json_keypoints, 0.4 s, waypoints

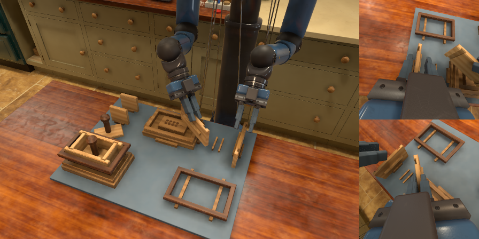R 582 -75 132, 49 51 -71, 72 -70 0, 11. L 582 79 126, 73 -8 -68, -11 -99 -1, 32. Base. Camera 1209 50 719, -70 -19 -69, -27 96 0
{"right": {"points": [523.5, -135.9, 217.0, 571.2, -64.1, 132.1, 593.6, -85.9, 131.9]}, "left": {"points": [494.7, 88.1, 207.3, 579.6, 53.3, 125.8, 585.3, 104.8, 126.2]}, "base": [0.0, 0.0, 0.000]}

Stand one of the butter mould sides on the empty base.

{"right": {"points": [545.7, -188.6, 217.2, 574.4, -107.9, 132.5, 592.3, -116.9, 132.4]}, "left": {"points": [494.3, 86.8, 205.1, 580.4, 51.6, 124.8, 585.8, 103.2, 124.9]}, "base": [-0.1, -0.1, 0.000]}
